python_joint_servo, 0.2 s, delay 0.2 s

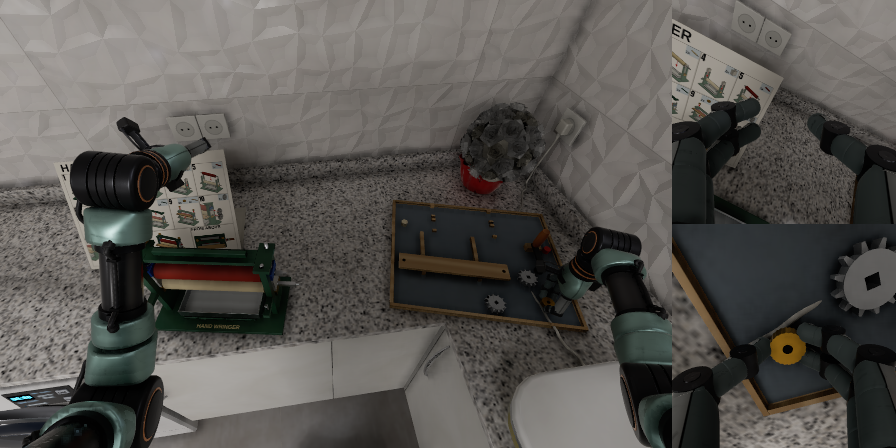R joints 26 34 53 31 -84 5, 503 -539 29, 0 0 -100, 91 -42 0, 20, tips 0 -18 144, 12 19 146, -12 19 146. L joints 22 11 122 4 -83 126, 631 287 385, 87 7 -49, 29 -87 40, 39, tips 0 29 145, 12 -27 146, -12 -27 146. Torso joints 898. Base. Head 0 49. Camera 132 -1 757, 66 0 -75, 0 -100 0
right.servo_j([0.448, 0.598, 0.930, 0.534, -1.468, 0.090])
right.gripper.move(0.020)
right.move_thumb(0.000, -0.018, 0.144)
right.move_index(0.012, 0.019, 0.146)
right.move_middle(-0.012, 0.019, 0.146)
left.servo_j([0.376, 0.191, 2.136, 0.077, -1.450, 2.195])
left.gripper.move(0.039)
left.move_thumb(0.000, 0.029, 0.145)
left.move_index(0.012, -0.027, 0.146)
left.move_middle(-0.012, -0.027, 0.146)
torso.move(0.898)
base.move(0.000, 0.000, 0.000)
head.move(0.001, 0.850)

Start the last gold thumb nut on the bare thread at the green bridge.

right.servo_j([0.448, 0.619, 1.085, 0.563, -1.611, 0.032])
right.gripper.move(0.004)
right.move_thumb(0.000, -0.001, 0.137)
right.move_index(0.012, 0.004, 0.141)
right.move_middle(-0.012, 0.002, 0.140)
left.servo_j([0.376, 0.193, 2.136, 0.078, -1.450, 2.196])
left.move_thumb(0.000, 0.028, 0.145)
left.move_index(0.012, -0.028, 0.146)
left.move_middle(-0.012, -0.028, 0.146)
head.move(-0.002, 0.850)
